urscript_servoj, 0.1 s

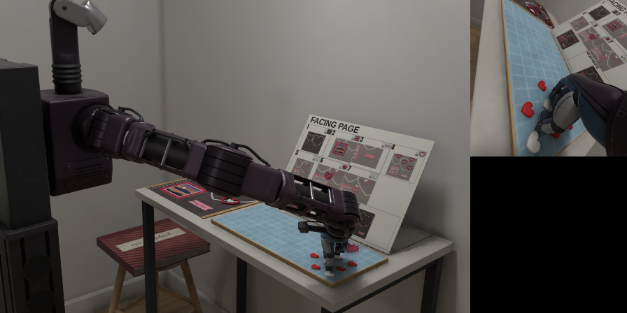R joints 67 85 -92 65 141 -55 -84, 404 -509 10, 1 2 -100, 76 65 2, 17, tips 14 19 90, 14 61 91, 6 36 62, -8 34 55, -18 32 50. Torso joints 598. Base. Camera -481 -1122 564, 67 69 -27, 72 -69 1
servoj([1.1659, 1.4792, -1.5983, 1.1325, 2.4574, -0.9636, -1.4584])
rq_move(200)
set_thumb([0.014, 0.019, 0.090])
set_index([0.014, 0.061, 0.091])
set_middle([0.006, 0.036, 0.062])
set_ring([-0.008, 0.034, 0.055])
set_little([-0.018, 0.032, 0.050])
set_torso([0.598])
set_base([0.000, 0.000, 0.0000])

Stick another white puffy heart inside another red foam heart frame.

servoj([1.1644, 1.4772, -1.5986, 1.1314, 2.4588, -0.9625, -1.4593])
rq_move(203)
set_thumb([0.014, 0.021, 0.090])
set_index([0.014, 0.058, 0.091])
set_ring([-0.008, 0.034, 0.056])
set_little([-0.017, 0.033, 0.050])
set_base([0.000, 0.000, -0.0001])
